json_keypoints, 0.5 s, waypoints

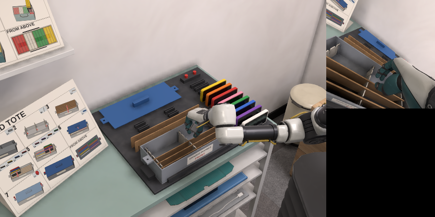R 377 -449 104, 7 -11 -99, 52 -85 13, 10, tips 15 35 125, 24 59 126, 7 59 125, -10 41 64, -22 40 58. Base. Camera 508 535 1106, -1 -75 -67, -100 3 -1
{"arm": {"points": [367.8, -435.7, 223.1, 369.0, -436.1, 102.2, 384.2, -461.1, 106.1], "thumb": [14.7, 34.5, 124.7], "index": [24.3, 59.1, 125.6], "middle": [6.5, 59.0, 125.3], "ring": [-10.2, 41.0, 63.7], "little": [-21.9, 39.8, 57.6]}, "base": [0.0, 0.0, 0.000]}

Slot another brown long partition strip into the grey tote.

{"arm": {"points": [427.1, -525.3, 238.2, 426.9, -524.4, 117.3, 442.8, -549.0, 120.7], "thumb": [14.7, 34.2, 124.7], "index": [24.7, 59.8, 124.9], "middle": [6.5, 58.9, 125.3], "ring": [-10.2, 40.1, 65.9], "little": [-21.4, 38.7, 59.7]}, "base": [0.1, 0.1, 0.000]}
